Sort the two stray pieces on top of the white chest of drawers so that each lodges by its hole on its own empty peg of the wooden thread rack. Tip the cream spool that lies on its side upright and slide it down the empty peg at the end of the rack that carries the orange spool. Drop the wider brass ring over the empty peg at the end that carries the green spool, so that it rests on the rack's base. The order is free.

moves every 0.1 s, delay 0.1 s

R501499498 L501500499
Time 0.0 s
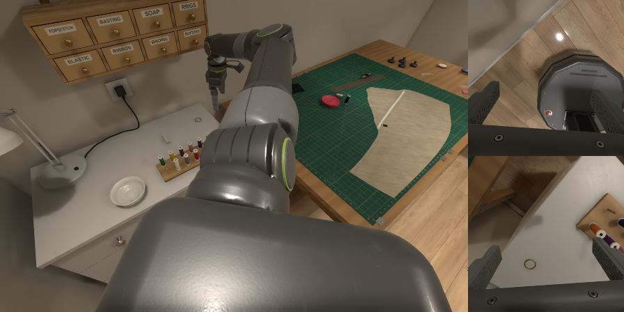C550 R482629436500600500481500402110e520553377 L418695188500600500518500598110e490639178

R501501498 L501502499
R501507498e500511500 L500509499e500509501
R502516498e500519500 L500517499e499518501
R501522498e500526500 L501523499e500522501
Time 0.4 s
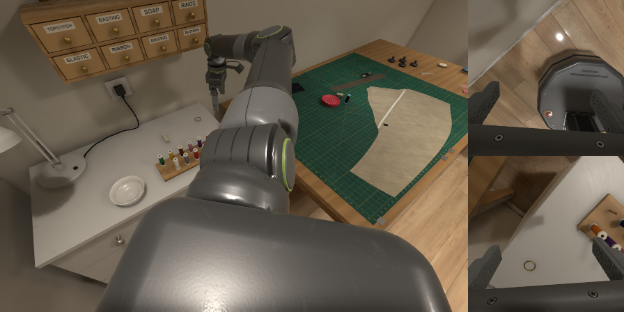C550 R482629436500600500481500402110e520553377 L417695188500600500518500598110e490639178

R501524498e500528500 L500525499e500521501
R501521499e500525500 L501522499e500520501
R501518499e499523500 L501519499e500520501
R501518498e499522500 L501520499e500520502
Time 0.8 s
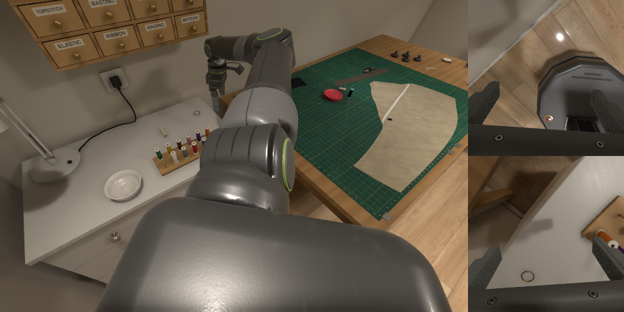C550 R482630436500600500481500402110e520555377 L418696188500600500518500598110e490639178

R502515498e500519500 L500517499e500520502
R502508498e499511500 L500509500e500516502
hold
hold
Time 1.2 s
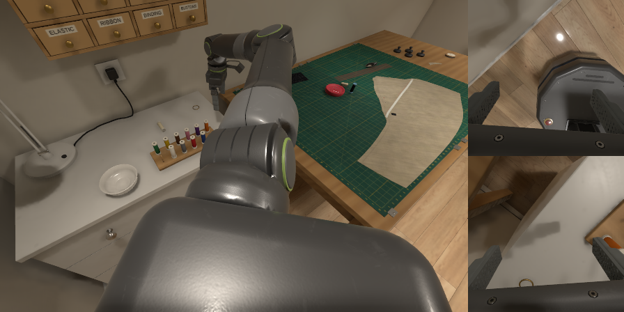C550 R482628436500600500481500402110e520552377 L418694188500600500518500598110e490639178

R501499498
hold
R501499498500500500490
R495498496501495500500
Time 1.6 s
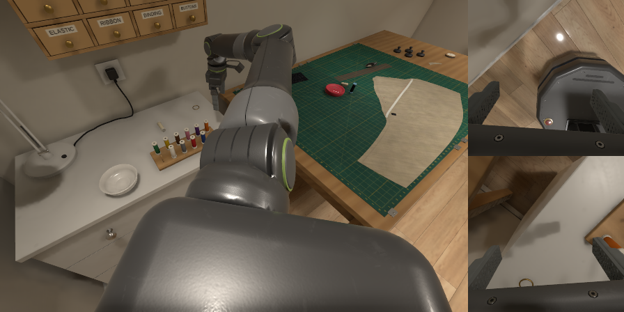C550 R482629436500600500481500402110e520553377 L417695188500600500518500598110e490639178

R485497492501487499471
R473496488502477498500
R462496486504467498465
R457498485505459499500
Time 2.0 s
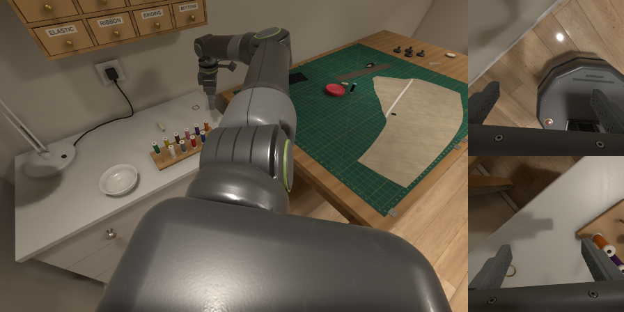C550 R470628432502600504515503401069e518556378 L417695188500600500518500598110e490639178

R455501486505455500482
R457504488505453500500
R459507489505453501493
R460513490505453500500
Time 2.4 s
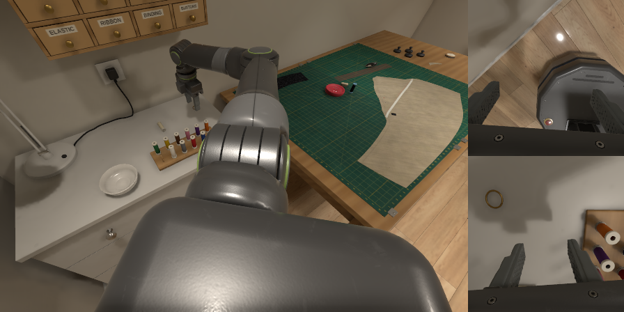C550 R450630427497599511576509435044e511568378 L418695188500600500518500598110e490639178

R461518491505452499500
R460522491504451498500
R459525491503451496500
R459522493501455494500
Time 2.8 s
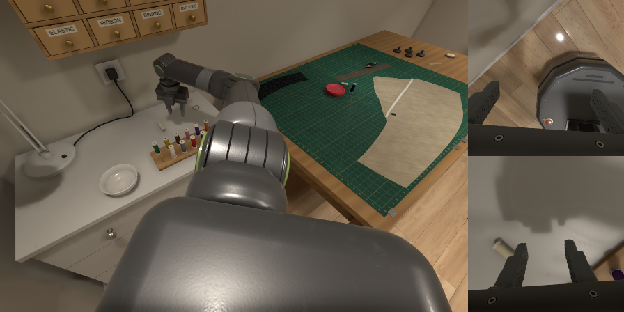C550 R432640424492599512600508504044e496584374 L418695188500600500518500598110e490639178

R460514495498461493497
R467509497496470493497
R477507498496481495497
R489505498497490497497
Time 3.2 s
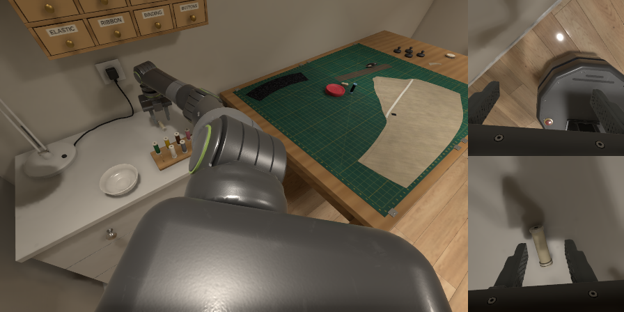C550 R418646423498600503588501548041e471587368 L418695188500600500518500598110e491639178

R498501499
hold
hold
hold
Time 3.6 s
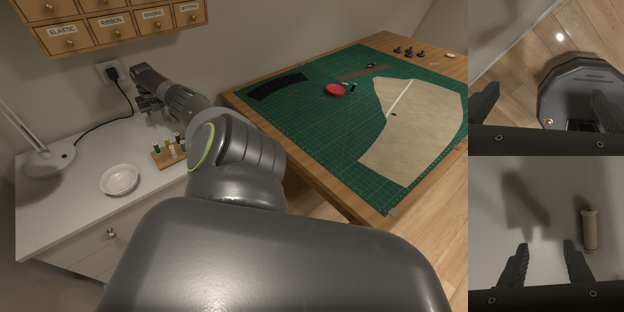C550 R416646423499600502586500551041e467586367 L418695188500600500518500598110e490639179

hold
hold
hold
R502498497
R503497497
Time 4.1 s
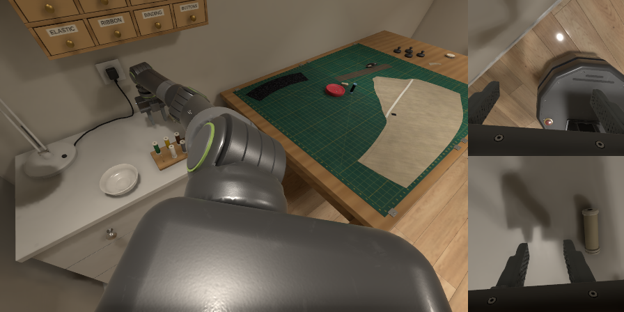C550 R416646423498600502586500551041e467586368 L418695188500600500518500598110e491639179

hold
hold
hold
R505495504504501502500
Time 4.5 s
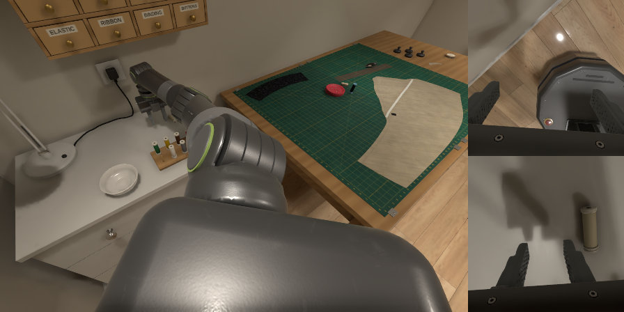C550 R417646423499600502586500551041e468586368 L418695188500600500518500598110e490639179

R510492511508503505500
R518493521510506506500
R521497529509507505500
R515502525504506502500
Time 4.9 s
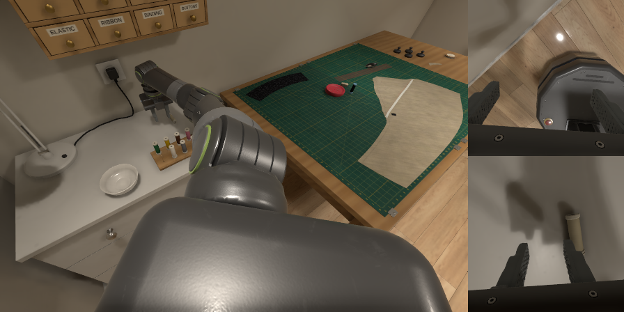C550 R422644430493599514589500545041e479587371 L418695188500600500518500598110e490639179

R507505515499504499500
R502503506498501499500
hold
R502499498500500500500
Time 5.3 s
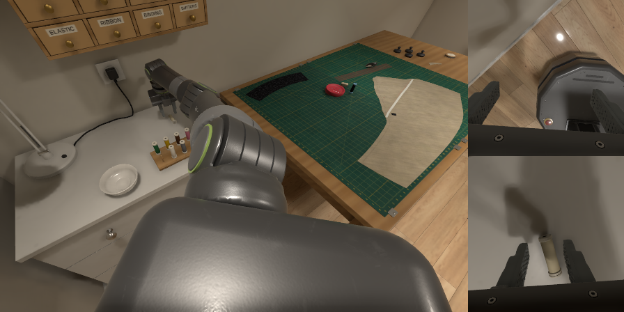C550 R425646436493599514591500541041e474584370 L418695188500600500518500598110e491639178

L502499499
hold
hold
R501500498
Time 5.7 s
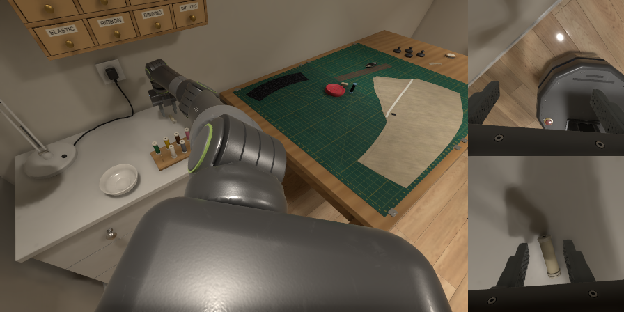C550 R425646436493599514591500541041e473584370 L418695188500600500518500598110e490639178

R502501498
R502503498
R501503498
R501503498
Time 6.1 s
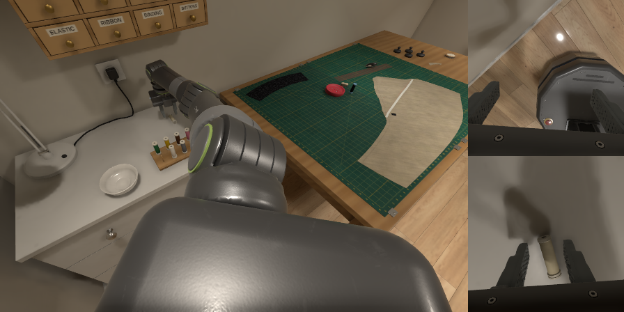C550 R425648436493599514591500541041e473585370 L418695188500600500518500598110e490639178

R501504498
R501504498
R501503498500500500491
R502504498
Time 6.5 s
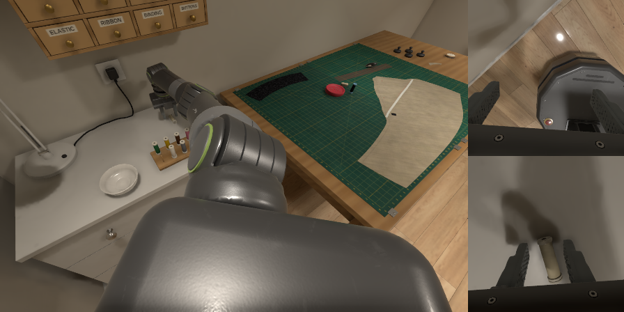C550 R425650436494599514591500541041e472585370 L418695188500600500518500598110e490639178

R501504498
hold
hold
hold
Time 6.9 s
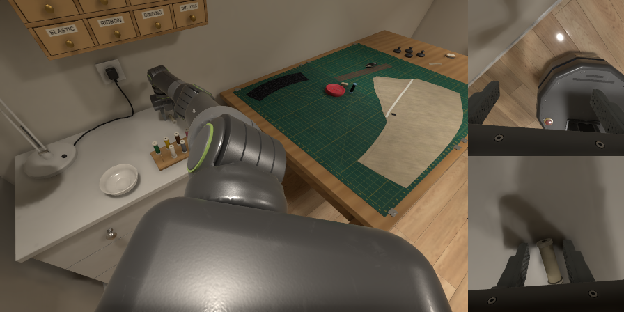C550 R425652436494599514591500541032e471585369 L418695188500600500518500598110e490639178

R502499498500500500468
hold
R501498498
hold
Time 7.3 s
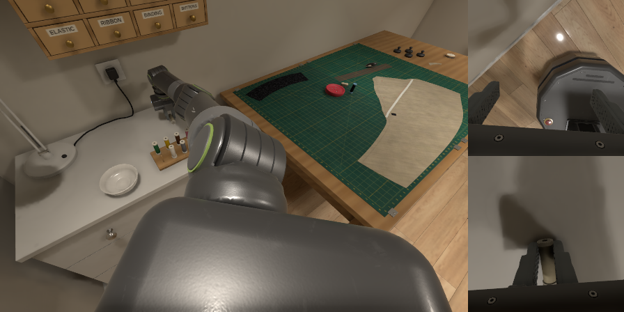C550 R425652436494599514591500541017e470585369 L418695188500600500518500598110e490639178

hold
hold
R502489498505501499500
R504479498510502497500
R507472497514503497500
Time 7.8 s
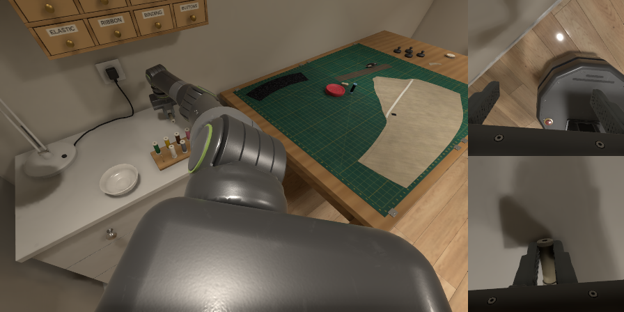C550 R426648436496598521592495540017e477588370 L418695188500600500518500598110e491639178

R508466496518503498500
R511464493521502499500
R514465490523502500500
R516468488524502501500
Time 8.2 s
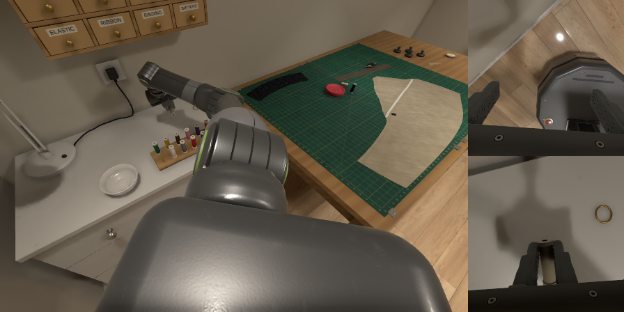C550 R430633434500586551593481532017e496588372 L418695188500600500518500598110e490639178

R518471486524501502500
R519475484524500504500
R521478482524499505500
R524481481523498507500
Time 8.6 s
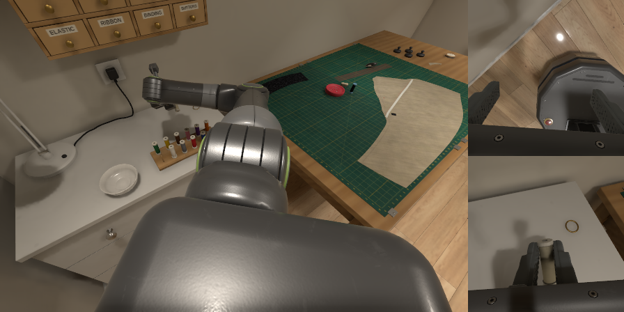C550 R438622427496562579594476523017e513585373 L418695188500600500518500598110e490639178

R526484479523496509500
R529488477522494511500
R532491475520493512500
R537494474519492514500
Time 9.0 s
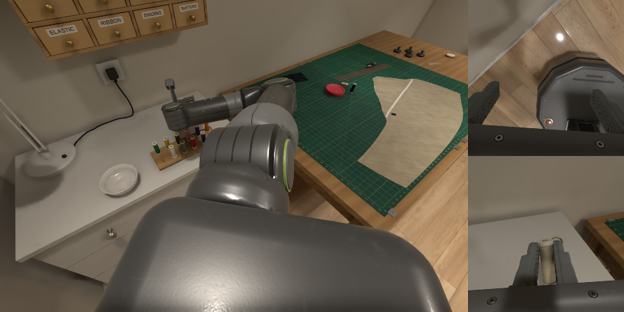C550 R451617417482531593595483525017e531580370 L418695188500600500518500598110e490639179

R541497473518490515500
R543500473517488516500
R542503475516487516500
R533510480514487513500
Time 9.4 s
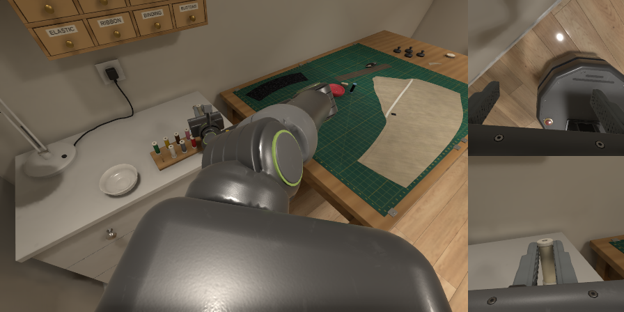C550 R469617406462500592592498538017e553581357 L417695189500600500518500598110e489639179

R522517486512487509500
R511520491508490505500
R504519495505493502500
R501511498
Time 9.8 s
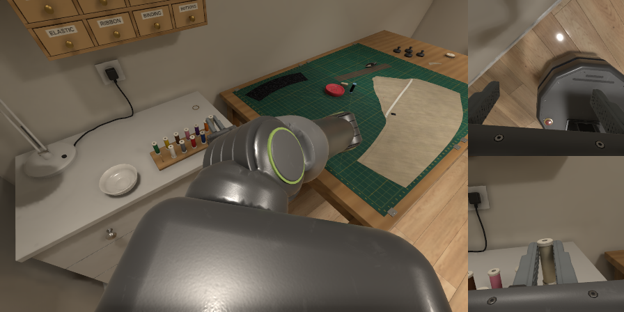C550 R475626402449485584585500552017e561591343 L417695189500600500518500598110e489640179

hold
hold
hold
hold
hold
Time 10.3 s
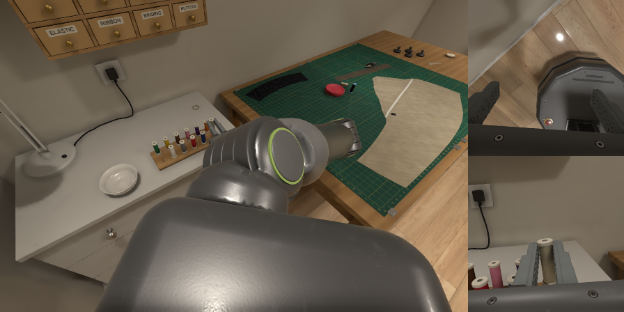C550 R475627402448485584585500553017e561592342 L417695189500600500518500598110e489640179

R500499500
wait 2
R500499499
hold
R500499499500500501500
R500501500499500503500
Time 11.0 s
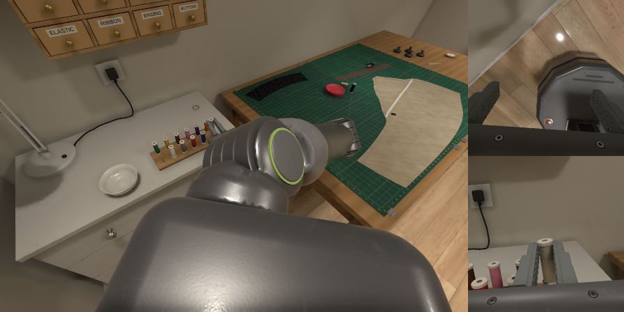C550 R474627402448484584585500553017e560592343 L417695189500600500518500598110e489640179

R500503501498500504500
R500503500
R501502499
R501502499
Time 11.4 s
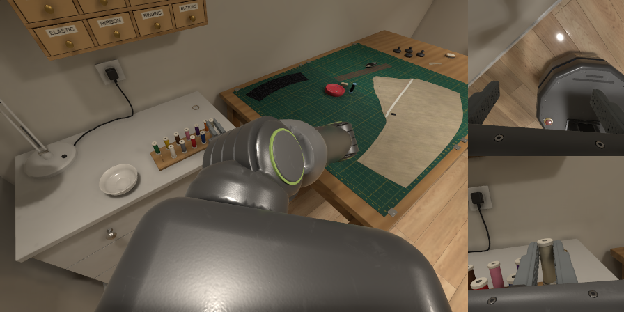C550 R474628403449484584585504553017e560594342 L417695189500600500518500598110e489640179

R501503499
R500505499
R500505499
R500504499
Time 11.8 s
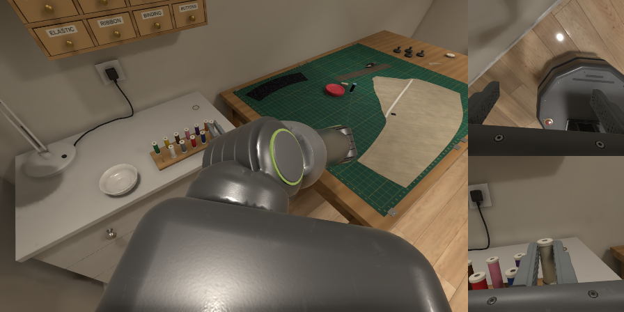C550 R474631403449484584585504552017e559596340 L417695189500600500518500598110e489640179

R501504499
R501505499
R501505499
R500504499
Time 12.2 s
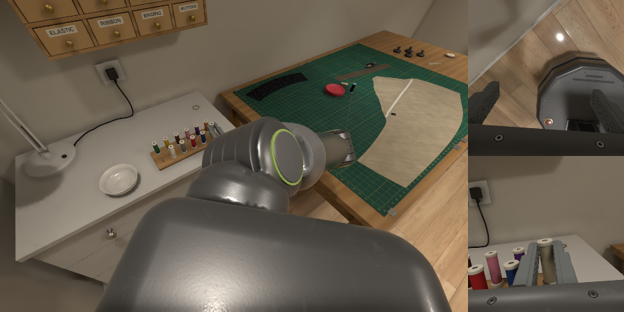C550 R474633403449484584585504553017e559599339 L417695189500600500518500598110e489640179

R500504499
R501505499
R501505499
R500504499
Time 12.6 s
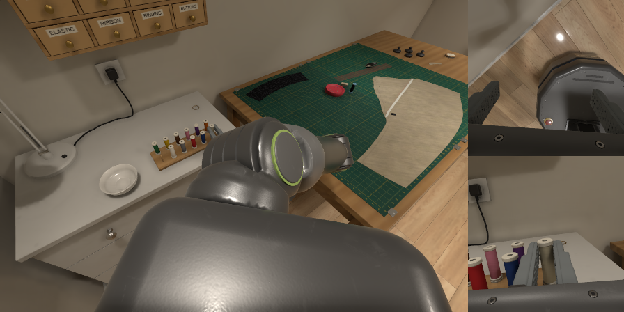C550 R474636403449484584585504553017e558601337 L417695189500600500518500598110e489640179

R500504499
hold
R501500499
hold
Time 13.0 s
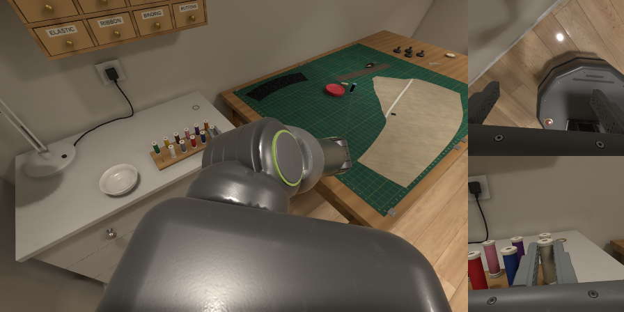C550 R474637403449484584585504553017e558602337 L417695189500600500518500598110e489640179

hold
R501499499500500501513
hold
hold
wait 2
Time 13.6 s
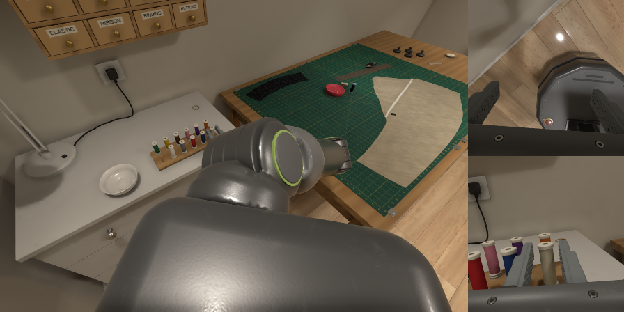C550 R474637403449484584585505553030e558602337 L417695189500600500518500598110e489640179

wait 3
R501489500500500500500
R500478503499500500503
R498471512497500498500
R495469523493500496509
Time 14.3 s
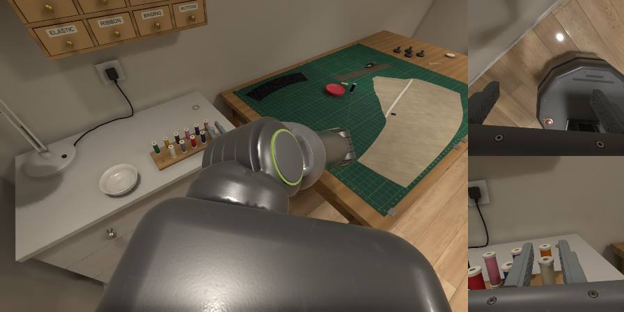C550 R474629406448487585585505552030e559593344 L417695189500600500518500598110e489640179

R489475534487501494500
R484485541482503492507
R481494542479504491500
R480501539478505490505
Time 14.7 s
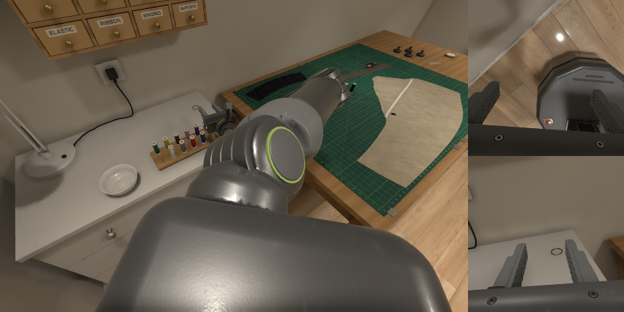C550 R468622423451515586587508548045e546563366 L417695188500600500518500598110e489639179

R482505535478506490500
R484507533478506491503
R487509529480506492500
R490509524481506492500
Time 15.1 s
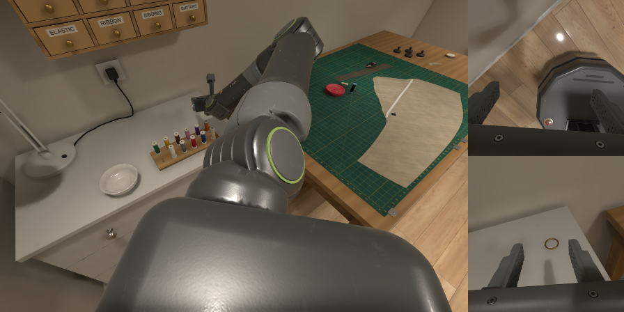C550 R460626438462548579592509538053e530549375 L418695188500600500518500598110e490639179

R491510521482506492500
R492511520484505493500
R492513518484505493500
R492515519483505492500
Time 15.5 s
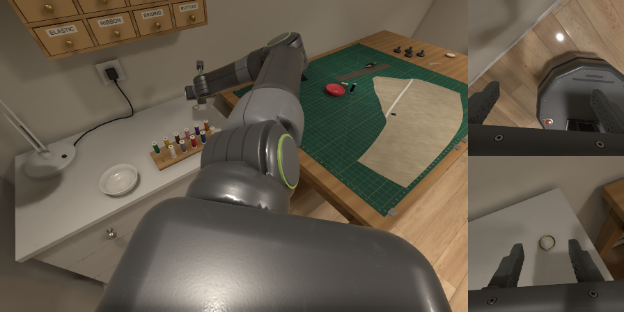C550 R456631448475570567596508527053e525561376 L417695188500600500518500598110e490639178

R491519519481505492500
R491522516482504492500
R492524513484504493500
R495523509487504494500
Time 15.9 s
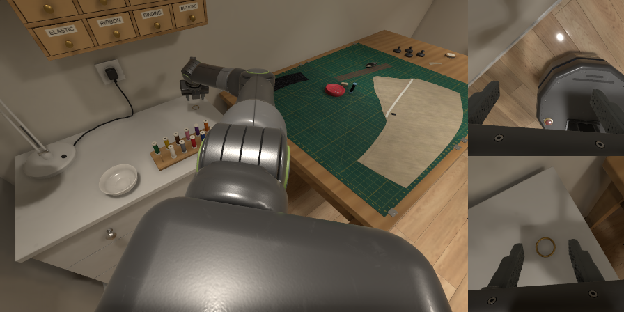C550 R452641456488588546598504519053e505580375 L418695188500600500518500598110e490639178

R498522504492502495500
R501517501496501497500
R502507499499501498500
R502500499
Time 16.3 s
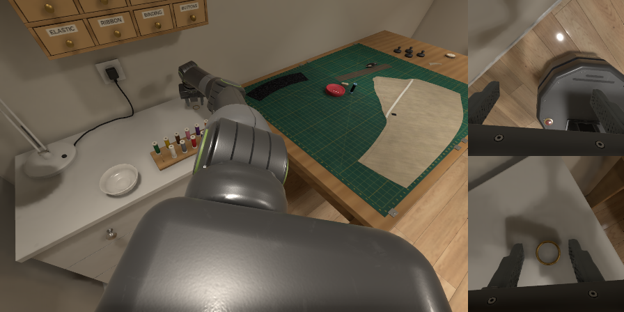C550 R451649457493592538599501517053e491584374 L418695188500600500518500598110e490639178

hold
hold
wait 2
R501497498
R502497497
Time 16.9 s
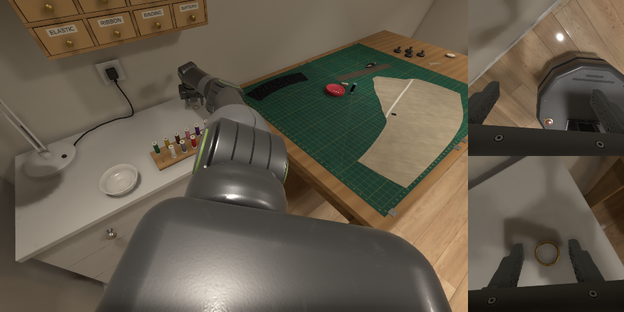C550 R451649458494592539599500516053e491584374 L418695188500600500518500598110e490639178

hold
hold
hold
R501499499
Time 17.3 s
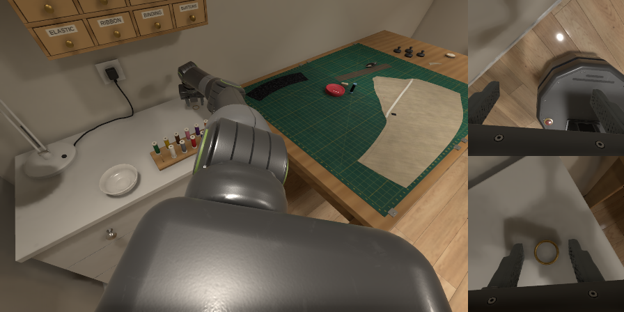C550 R451648457494592539599500516053e491584374 L418695188500600500518500598110e490639178

R501501499
R501503498
R501504498
R501504498
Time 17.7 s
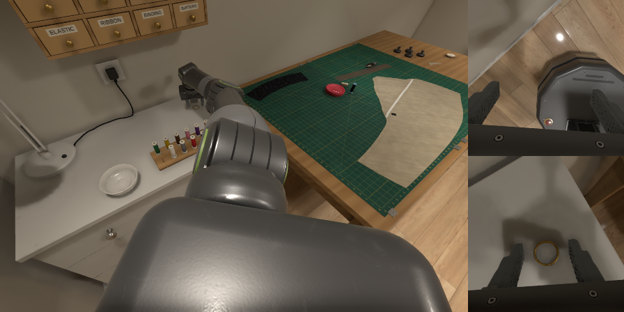C550 R451650458494592539599500516053e490585373 L418695188500600500518500598110e490639178

R500503498
R501502498
R501502498
R501504498
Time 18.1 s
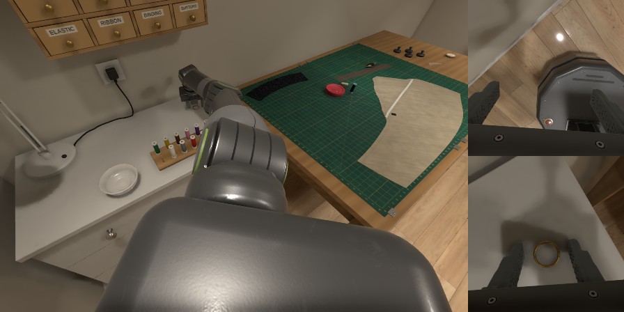C550 R451651458493592539599500516053e489585373 L418695188500600500518500598110e490639179

hold
R501499499
hold
hold
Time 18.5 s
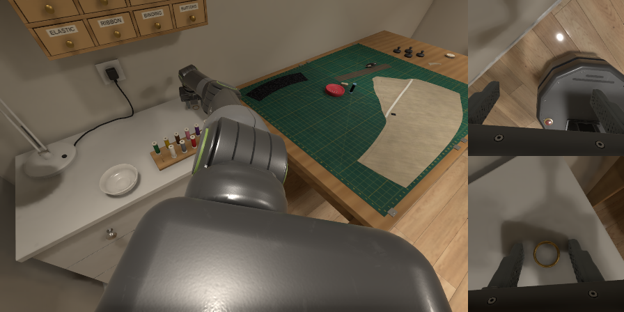C550 R451651458493592539599500516053e488585373 L418695188500600500518500598110e490639179

hold
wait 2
R501499497500500500491
hold
hold
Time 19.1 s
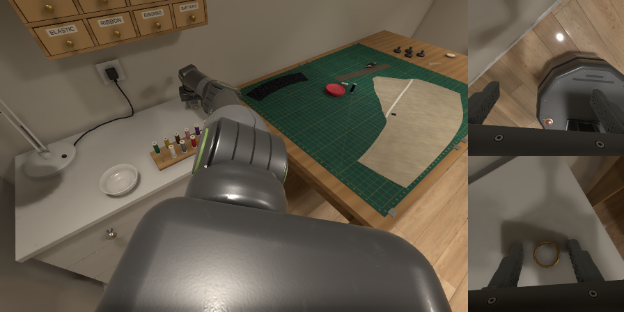C550 R451651458494592539599500516053e489585373 L418695188500600500518500598110e490639178

hold
R501499498500500500460
R501499498500500500460
R501499498500500500490
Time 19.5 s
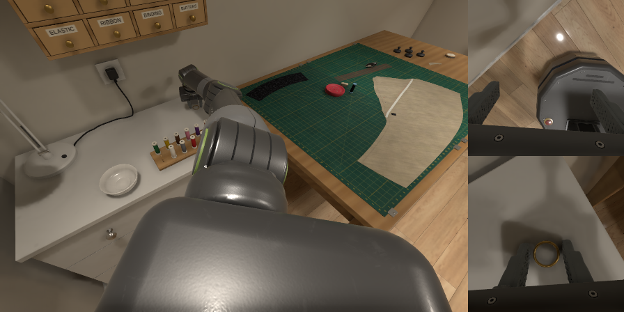C550 R451651458493592539599500517033e489585373 L418695188500600500518500598110e490639178

R501499499500500500490
R501499498500500500490
R501499498
hold
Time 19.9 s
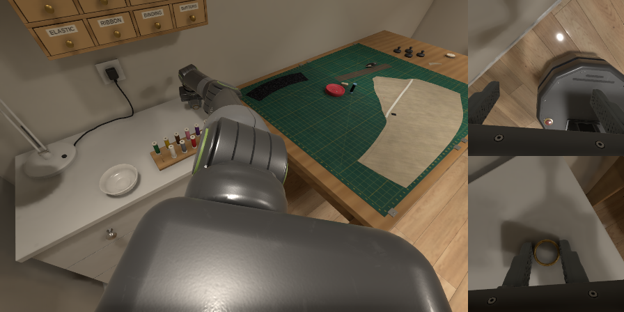C550 R451651458494592539599500517032e489585373 L418695188500600500518500598110e490639178

hold
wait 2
R500488496501501501500
R499477491
R498472480501502501500
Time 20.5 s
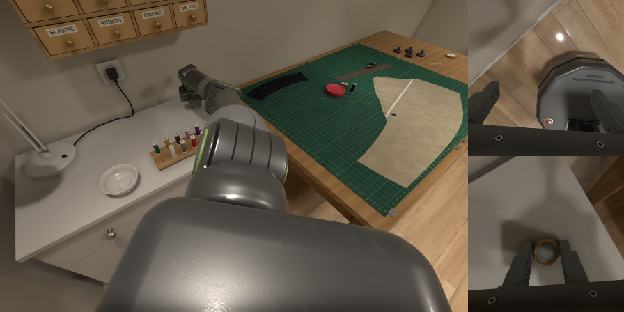C550 R451648457494592539599500516032e495584374 L418695188500600500518500598110e490639178

R495472468502503501500
R492473458502505501500
R490475449502507501500
R489478443501507501500
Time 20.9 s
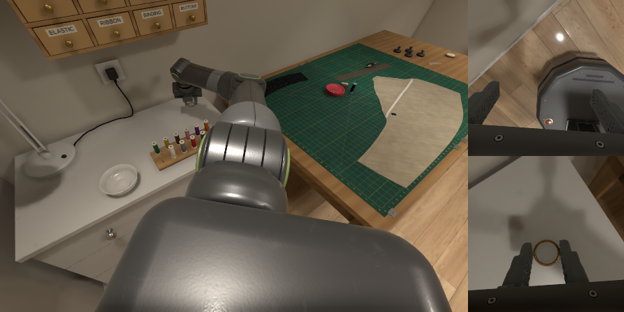C550 R447637442495590543600501510032e510577376 L418695188500600500518500598110e490639178

R488480442499508501500
R488483442497509501500
R488486441497509501500
R487489440496509501500
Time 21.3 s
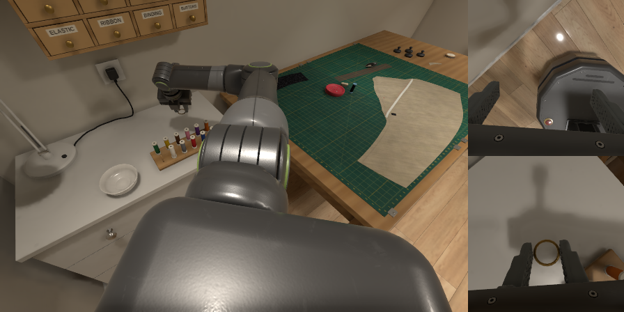C550 R442629417499591542600502497032e513573376 L418695188500600500518500598110e490639179

R487491439495509501500
R487495439493510502500
R487499438492510502500
R488508443491509502500
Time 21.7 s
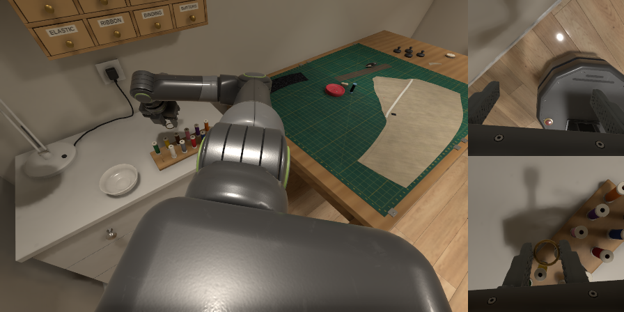C550 R436627390502594534598504483032e506585373 L418695188500600500518500598110e490639179

R489517452491507502500
R492521468492505500500
R496522484494501499500
R499515494497499499500
